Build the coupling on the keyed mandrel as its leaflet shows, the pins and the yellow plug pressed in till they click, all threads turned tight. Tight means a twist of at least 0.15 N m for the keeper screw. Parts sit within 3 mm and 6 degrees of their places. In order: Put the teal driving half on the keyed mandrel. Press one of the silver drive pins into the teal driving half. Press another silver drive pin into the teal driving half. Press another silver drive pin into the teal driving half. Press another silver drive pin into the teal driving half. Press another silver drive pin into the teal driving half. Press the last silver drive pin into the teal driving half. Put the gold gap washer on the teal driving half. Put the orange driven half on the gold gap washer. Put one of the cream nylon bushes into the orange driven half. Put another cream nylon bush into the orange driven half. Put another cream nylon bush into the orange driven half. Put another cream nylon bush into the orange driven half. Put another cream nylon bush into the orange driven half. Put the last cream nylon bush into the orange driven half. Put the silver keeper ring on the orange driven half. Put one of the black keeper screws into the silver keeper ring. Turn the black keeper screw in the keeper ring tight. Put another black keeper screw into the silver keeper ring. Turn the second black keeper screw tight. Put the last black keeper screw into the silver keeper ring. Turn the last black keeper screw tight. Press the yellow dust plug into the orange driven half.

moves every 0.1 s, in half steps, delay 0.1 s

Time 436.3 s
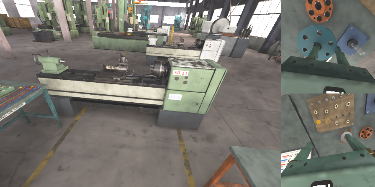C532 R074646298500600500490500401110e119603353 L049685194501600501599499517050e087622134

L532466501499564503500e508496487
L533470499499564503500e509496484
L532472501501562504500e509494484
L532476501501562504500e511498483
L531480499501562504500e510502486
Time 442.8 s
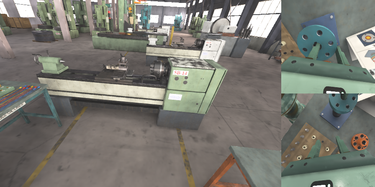C532 R077681241520589459425488435050e101643325 L082692193500600501445501416050e099639122

R505554407487530477500
R505554410487530477500
R507552421489524481500
R508548437493518486500
R507536459496510491500
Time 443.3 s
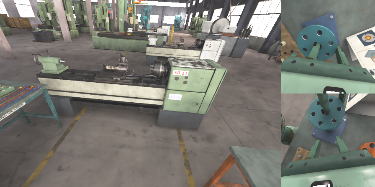C532 R078695220526580446411498454050e102656312 L082692193500600501445501416050e099639122

R506526477498504497500
hold
R503504498
hold
hold
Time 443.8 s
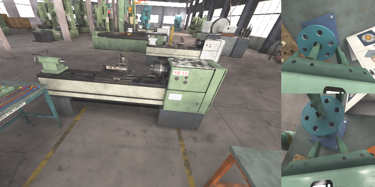C532 R079700216527579445410500457050e104660307 L082692193500600501445501416050e099639122

hold
hold
R503496501
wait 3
R508502487
R515504476500502500500
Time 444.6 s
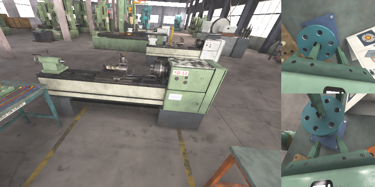C532 R079699216526579445410500457050e104660307 L082692193500600501445501416050e099639122

R515500476
R511494483
R506490494
R503488498
hold
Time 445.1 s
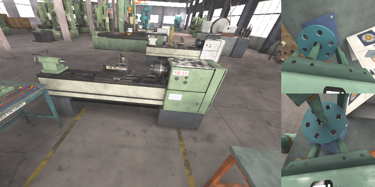C532 R081699211526579445409500458050e104661304 L082692193500600502445501416050e099639122

hold
hold
L503490501503500498500
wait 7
L503498501500500500510
L503498501500500500509
L504496499
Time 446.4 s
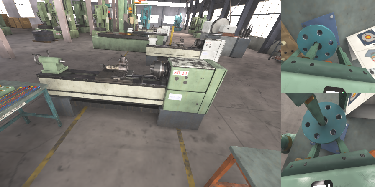C532 R081699211526579445409500458051e103661304 L082691193499600501445501416060e099639122

L503484498499500498500
R503496498 L502468496497498499500
R503508498 L500458493500490500500
R502520496 L495454482500478500500
R504530495 L486452464502456499500
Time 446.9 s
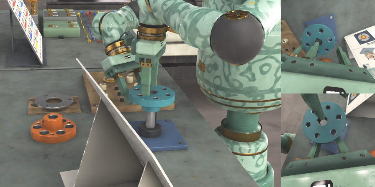C522 R503613524541579454425500434051e499573618 L510596505499600501476501403059e545547442

R505532496 L493450445504436499500
R505530496 L491446432503422497500
R506524494 L492440427503416497500
R506516494 L492438427503414497500
R506512494 L489440426503414497500
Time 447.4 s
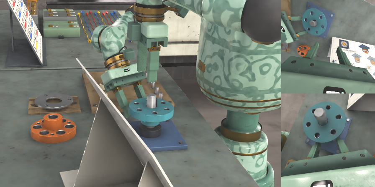C522 R503622524540579454425500434051e501577618 L507582489499600503541503409059e555535435

R506510494 L489442426503414495500
R506508494497500499521 L491440425503414495500
R502504499 L491440425505414494500
R493504511 L489442426505414494500
R480496523 L489444430503418495500
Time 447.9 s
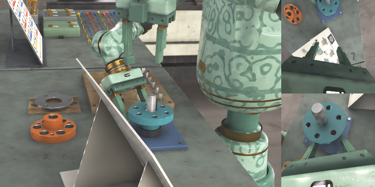C522 R503625524541579454425500434072e503578618 L505566469500600508595503468059e566526431

R475490529 L489450438503426495500
R485492519 L492464454501444496500
L497482471501464496500
R500498500 L498492486499484498500
hold
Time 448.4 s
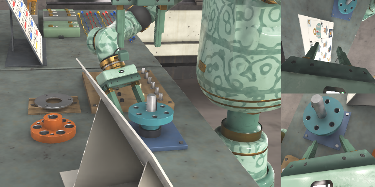C522 R500624528541579454425500434072e501577621 L502557456499600510598499520059e569522431

R500498500
L503500501500500500500
R500494500500500500460
R500476500500500500460
R503454503501498502471 L501498502
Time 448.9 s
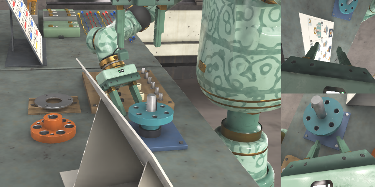C522 R500623528541579454425500434039e501577621 L502557456499600509598499520059e569522431

R506442513500492508500
R514444525500486515500
R523466541503474524500
R530488556506464534500
R533504565508458537500
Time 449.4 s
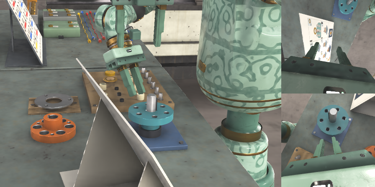C522 R503611534535585460436491424025e496570626 L502556456499600509598499520059e569522431

R536514568509454537500
R536518568511452536500
R536518568513452534500
R537518570516450531500
R534518569518450530500
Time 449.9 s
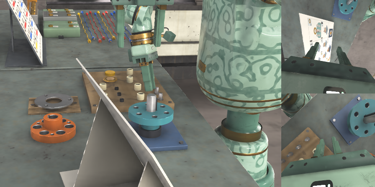C522 R513615553517596480478484404025e492561634 L502556456499600509598499520059e569522431

R534518567519452528500
R532516561520456523500
R523514545516466516500
R513512529511478509500
R509506514
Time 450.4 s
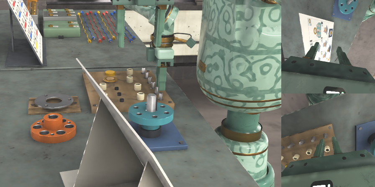C522 R520619568500600499519499402025e488552632 L502556456499600509598499520059e569522431

R503502503503496501500
R500500500
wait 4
R500500500
hold
hold
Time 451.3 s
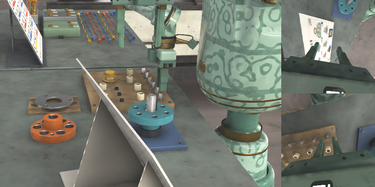C522 R520619568500600500521500402025e488552632 L502556456499600509598499520059e569522431

R501510504
R500522506499502498500
R499530504
R501530502
R502522499
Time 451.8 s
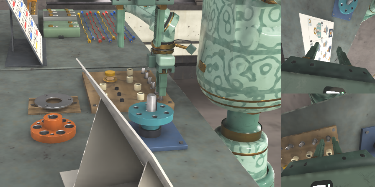C522 R520625569500600500520500402025e490555633 L502556456499600509598499520059e569522431

R502514499
hold
R501502502500500500500
R500500500500500500475
hold
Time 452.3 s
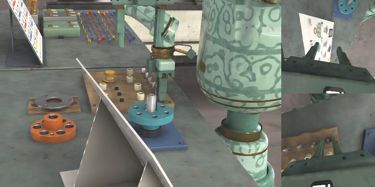C522 R520627569501600500520500402023e490557633 L502556456499600509598499520059e569522431

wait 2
R501498502
R501490502
R500480500
R502470499
R501462497
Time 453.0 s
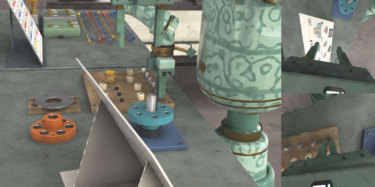C522 R520625569500600500520500402011e490555633 L502556456499600509598499520059e569522431

R500460485
R501462468
R500462446
R498460425
R498456415
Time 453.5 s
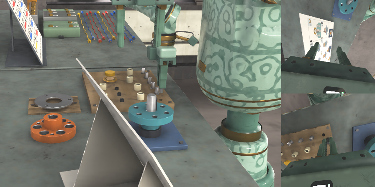C522 R520615563500600500520500402011e488550626 L502556456499600509598499520059e569522431

R497454411501500502500
R499452410
R499454410
R497456411
R497462415
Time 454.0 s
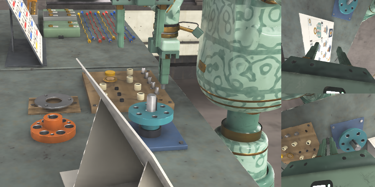C522 R519603538500600501520501402011e489543603 L502556456499600509598499520059e569522431

R499482429
R500504448499500503500
R500528473
R499542490
R500540500
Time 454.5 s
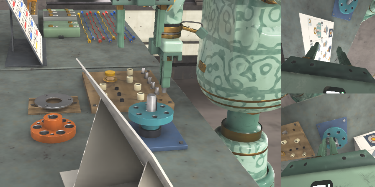C522 R519601522499600501520501402011e495541589 L502556456499600509598499520059e569522431

R501528502
R501514502
hold
hold
hold
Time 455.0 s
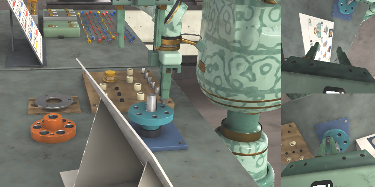C522 R519608522499600501520501402011e496545589 L502556456499600509598499520059e569522431

R500502500
R500506500497500499500
R500510500
R498510501497498499500
R498510501
R500510500
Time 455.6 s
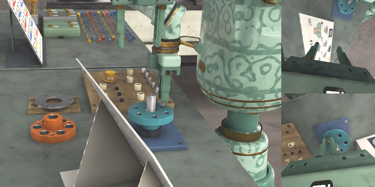C522 R518610522500600499521499402011e496547590 L502556456499600509598499520059e569522431

R500510500
R500512500
R500514500
R500514500
R500518500
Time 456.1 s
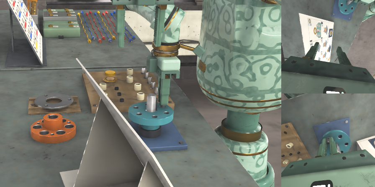C522 R519612522500600499521499402011e496548590 L502556456499600509598499520059e569522431

R500520500
R500518500
R500508500
R500502500
R500498500
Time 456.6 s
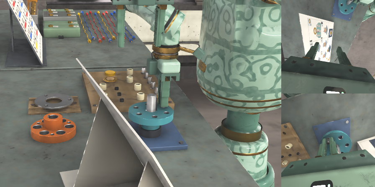C522 R519613522500600499521499402011e496548590 L502556456499600509598499520059e569522431

R500496500
hold
hold
R500498500
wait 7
R500500500500500500510
R500500500500500500507
hold
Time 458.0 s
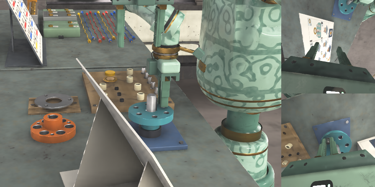C522 R518613522500600499521499402019e496548590 L502556456499600509598499520059e569522431

hold
R503498501
R501484502
R501464502
R501448502
R501442504
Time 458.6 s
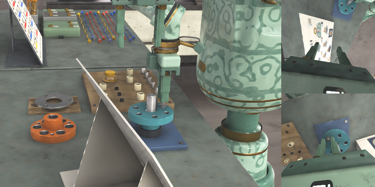C522 R518606522500600499521499402018e495544590 L502556456499600509598499520059e569522431

R500458521
R500480540500500500508
R499502563
R498516582
R500526594
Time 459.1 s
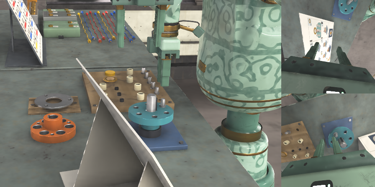C522 R518602532500600499521499402026e491541597 L502556456499600509598499520059e569522431

R499530597
R498532595
R501532596502502499500
R501532596
R498532595502500499500
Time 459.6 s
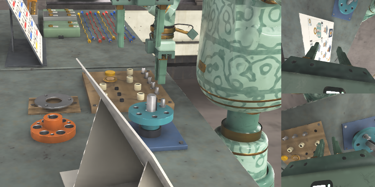C522 R518610557500600499520499402026e487545620 L502556456499600509598499520059e569522431

R500532592
R500530588
R499526571
R500520548
R501512525
